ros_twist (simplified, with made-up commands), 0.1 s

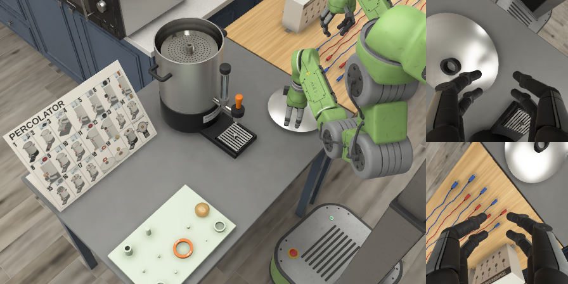R 495 -300 209, 0 0 -100, 57 82 0, 34, tips 19 -25 147, 18 25 146, -18 25 146, -18 -25 146. L 371 26 86, 0 0 -100, -58 81 0, 54, tips 18 35 146, 18 -35 147, -18 -35 147, -18 35 146. Base. Camera -170 880 1256, 44 -39 -81, -66 -75 1

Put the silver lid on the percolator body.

right_twist: {linear: {x: 0.000, y: 0.000, z: 0.000}, angular: {x: 0.00, y: 0.00, z: 0.00}}
right_gripper: {position: 0.034}
right_thumb: {thumb_x: 0.000, thumb_y: 0.000, thumb_z: 0.000}
right_index: {index_x: 0.000, index_y: 0.000, index_z: 0.000}
right_middle: {middle_x: 0.000, middle_y: 0.000, middle_z: 0.000}
right_ring: {ring_x: 0.000, ring_y: 0.000, ring_z: 0.000}
left_twist: {linear: {x: 0.000, y: 0.000, z: 0.000}, angular: {x: 0.00, y: 0.00, z: 0.00}}
left_gripper: {position: 0.054}
left_thumb: {thumb_x: 0.000, thumb_y: 0.000, thumb_z: 0.000}
left_index: {index_x: 0.000, index_y: 0.000, index_z: 0.000}
left_middle: {middle_x: 0.000, middle_y: 0.000, middle_z: 0.000}
left_ring: {ring_x: 0.000, ring_y: 0.000, ring_z: 0.000}
cmd_vel: {linear: {x: -0.023, y: -0.069}, angular: {z: -0.39}}
